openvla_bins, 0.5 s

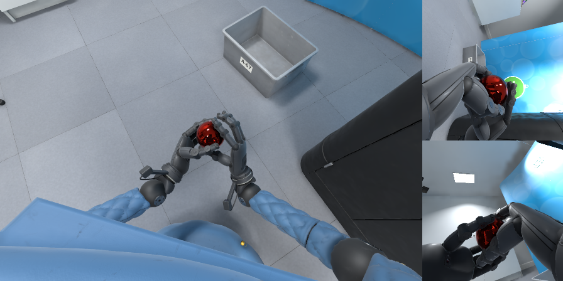R -2 -15 575, -78 -60 14, 40 -66 -63, 96, tips 17 -13 122, 29 102 125, 6 106 124, -18 106 121. L 2 -13 573, 91 -35 -23, 12 74 -66, 70, tips 17 -7 123, 28 -94 125, 6 -94 124, -16 -88 121. Head 15 69. Camera 969, 0 -36 -93

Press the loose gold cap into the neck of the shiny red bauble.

128 128 128 128 128 128 232 128 130 128 128 128 128 128 121 128 128 122 128 128 128 128 128 128 128 148 128 128 128 128 128 128 128 128 128 128 128 128 128 128
